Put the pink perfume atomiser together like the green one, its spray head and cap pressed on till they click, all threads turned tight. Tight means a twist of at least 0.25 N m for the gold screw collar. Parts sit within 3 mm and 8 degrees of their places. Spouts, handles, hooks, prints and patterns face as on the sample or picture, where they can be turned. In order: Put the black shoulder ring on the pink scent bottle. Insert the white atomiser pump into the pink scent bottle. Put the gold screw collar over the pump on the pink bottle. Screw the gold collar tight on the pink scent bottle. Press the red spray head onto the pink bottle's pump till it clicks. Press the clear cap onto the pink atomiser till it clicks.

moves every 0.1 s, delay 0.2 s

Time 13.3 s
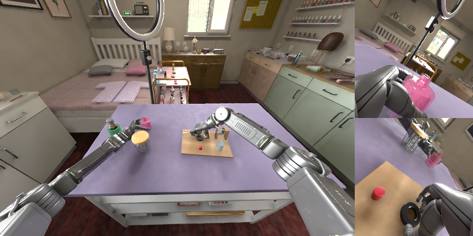C539 R530627363500600500404500527032t513509591i513570591m505537562r492534556l482533550e588582290 L451619384586523546545511411081t513510603i518411604m503411605r489410602l476412586e401601270

R501503498
hold
hold
hold
hold
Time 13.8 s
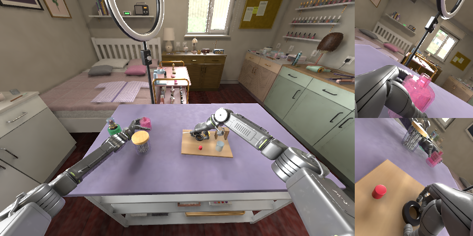C539 R530629363500600500404500527032t513509591i513570591m505537562r492534556l482533550e587583290 L451619384586523546545511411081t513510603i518411604m503411605r489410602l476412586e401601270

L504502496
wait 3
R501501497t500503500i500497501 L503500496t500498501i500502501m500503500r500503500l500502501
R501499497t501505500i501495501 Lt500496501i500505501m500505500r500505500l500503502
Lt500496501m500505500r500505500
Rt501505500i501495500 Lt500494500i500506500m500505500r500505500
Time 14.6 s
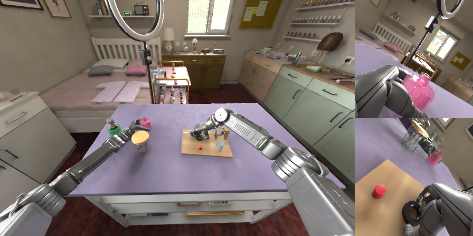C539 R530629363500600500404500527031t513509591i513569591m505537562r492534556l482533550e587583290 L452619384586523546545511411081t513510603i518411604m503411605r489411602l476413586e401601270

Rt500502499i500498499 Lt500494500i500505500m500505500r500505500l500503502
Rt500505499i501494498m500500498r500500498l500500498 Lt500495500i500505500m500505500r500505500l500504502
Rt500509498i501490497m500500497 Lt500494500i500505500m500505500r500505500
Rt500510498i501490497r500500497l501500498 Lt500494500i500505500m500505500r500505500l500503501
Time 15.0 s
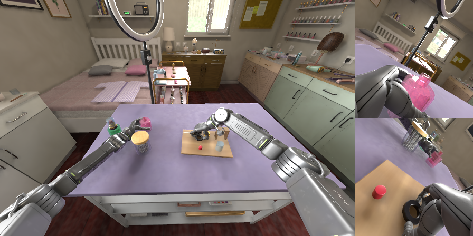C539 R530628363500600500404500527026t513513591i513566592m505537562r492534556l482533550e587583290 L452619384586523546545511411072t513503604i518419605m503418605r490418602l476416588e401601270

Rt501511498i501490497m500500497l501501498 Lt500495500i500505500m500505500r500505500l500503501
Rr500500498 Lt500499500i500501500m500505500r500505500
Rm500500497r500500498l500500498 Lm500505500r500505500l500505502
Rr500500498l500500498 Lt500496500i500502500m500501500r500505500l501507502
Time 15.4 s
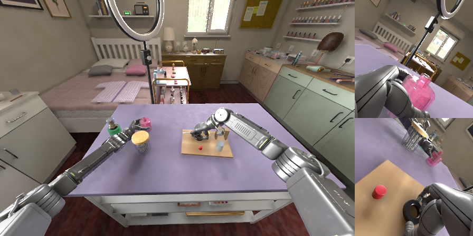C539 R530628363500600500404500527024t513514591i513564591m505537559r492534553l482533548e588583290 L452619384586523546545511411061t513497604i518424605m503424605r490424602l476421590e401601270

Lt500487500i500506500m500501500r500501500
Rm500500498r500500498l500500498 Lt500480499i500509500m500502499r500501500
Lt500478499i500510500m500504500r500502500
Li500511500m500506500l500502500
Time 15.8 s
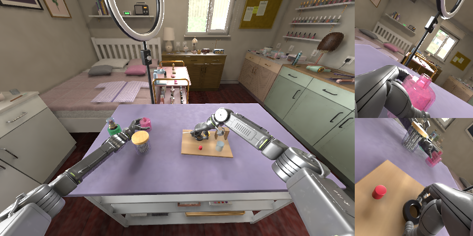C539 R530628363500600500404500527024t513514591i513564591m505537556r492534550l482534546e588583290 L452619384586523546545511411059t513497604i518425605m503426605r489426602l477428592e401601270

Rm500501498r500501498l500501498
hold
R502500497 Lt500479498l499500500
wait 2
Rr500501500
Ll501501500
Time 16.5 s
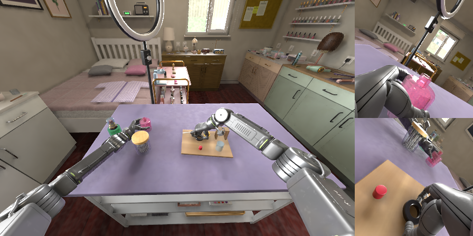C539 R530628363500600500404500527025t513514591i513564591m505538553r492535547l482535543e588583289 L452619384586523546545511411057t513496604i518426605m503426605r489426602l477428592e401601270

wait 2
L503494497
R501499497 L503486496
R501498497 L504473496500501499500
R501497497 L505464494
R501496497 L508458490500502500500
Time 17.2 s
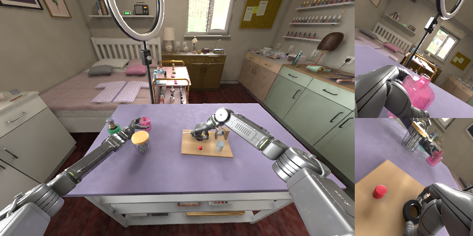C539 R530628363500600500404500527025t513514591i513564591m505538553r492535547l482535543e588583289 L452616384586523546545511411057t512496604i518426605m503426606r489426602l477428592e400600270

R501496497 L511457485
R501496497 L518458477500502500500
R501496497 L525461469500502500500e494490502
R501496497 L532468460500503500500e496498498
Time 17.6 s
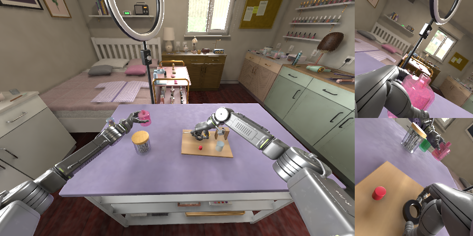C539 R530627363500600500404500527025t513514591i513564591m505538553r492535547l482535543e588583289 L453602382586523545544511411057t512496604i518426605m503426606r489426602l477428592e396595270

R500495496 L537476453500503500500e500505496
R498494494 L541483448501504500500e504513493
R496493492 L544488445e508517493
R495492491500501500500 L546491443500504499500e511518495
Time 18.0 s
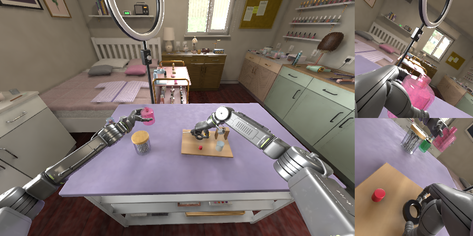C539 R530625362500600500404500527025t513514591i513564591m505538553r492535547l482535543e588582289 L463591369587523543542510410057t512496604i518426605m503426606r489426602l477428592e392595266

R494492490 L546493443500504500500e513518497
R494491490e491494507 L545496444500504500500t502479498m500506499e515519498
R493491489 L543500447500504500500e517520498
R493491488 L540505450e519521497
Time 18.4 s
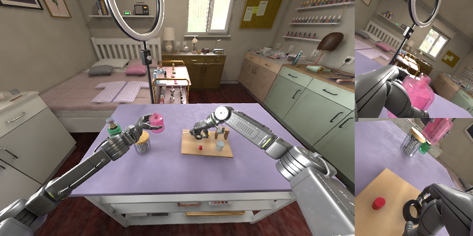C539 R528623360500600500404500528025t513514591i513564591m505538553r492535547l482535543e590581289 L478588351589523540539511408057t512496604i518426605m503426606r489426602l477428592e394601261

R492491487500501501500 L537511454500503500500e520522495
R490492486 L533518460500503500500e519521492
R489491485 L528523466500503500500
R488491484500501500500 L522528473
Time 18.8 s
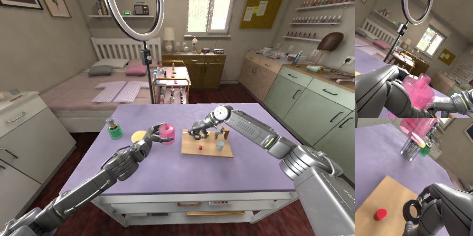C539 R525620357500600500404500529025t513514591i513564591m505538553r492535547l482535543e591579289 L490590335590523538536510407057t513496604i518426605m503426605r489426602l477428592e400609257

R488491484 L517530478500502500500
R488492484 L513531484
R488491484 L509530488
R488491483500501500500 L506529492500501501500
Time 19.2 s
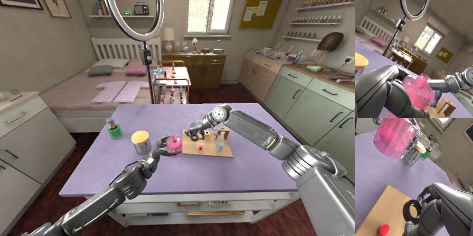C539 R520617352500600500404500530025t513514591i513564591m505538553r492535547l482535543e592579288 L497599326591522536534510407057t513496604i518426605m503426605r489426602l477428592e405617250

R488491483 L504527494
R487491482 L503525496e503503498
R487491483 L502523497500501500500e503502499
R487491482t502511497i501490498r499501499 L502523497e503502500
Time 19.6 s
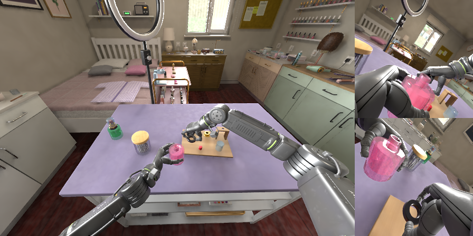C539 R516614347500600500405500530025t513514591i513564591m505538553r492535547l482535543e593578288 L499608324591522535533511406057t513496604i518426605m503426605r489426602l477428592e408621243

R487491482500501500500 L501522498e504502500
R487491482 L501520498e504502501
R487490482 L501517498e504502503
R486490482500501501500 L501511498e503501506
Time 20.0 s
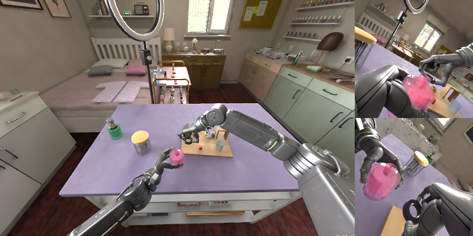C539 R511610342500600500405500531024t514514591i513565591m505538553r491536547l482535543e593577288 L499615324591522534533511406057t513496604i518426605m503426605r489426602l477428592e409623239

R486490482 L501507498e501500509
R487492483 Le500498511
R488493484500501500500
R489494484
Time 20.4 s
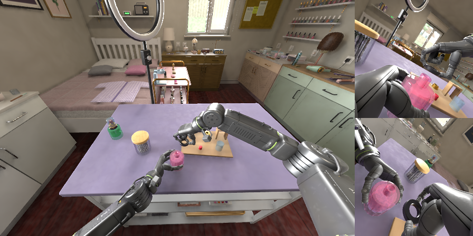C539 R506607337500600500405500532024t514514591i513565591m505538553r491536547l482535543e592576289 L499619324591522534533511406057t513496604i518426605m503426605r489426602l477428592e410624237

R489494484
R490496486
R492498488
R495501492500501500500
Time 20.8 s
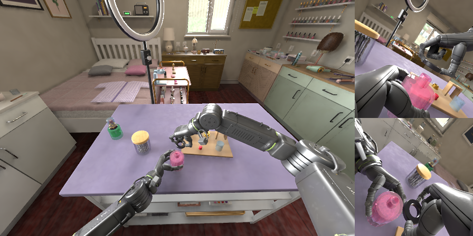C539 R502604332500600500406500533024t514514591i513565591m505538553r491536547l482535543e591576290 L499619324591522534533511406057t514496604i518426605m503426605r489426602l477428592e410624237

R497503495
R499505496
R499506496
R500505497
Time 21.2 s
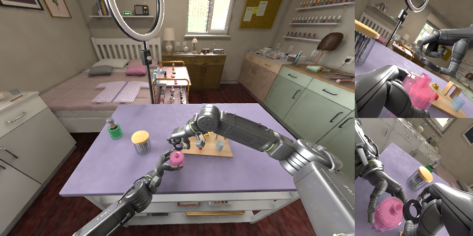C539 R500605330500600500406500533024t514514591i513565591m505538553r491536547l482535543e590576291 L499619324591523534533511406057t514496604i518426605m503426605r489426602l477428592e410624238

hold
hold
Lt499479498i499511500r501503500l499502500
hold
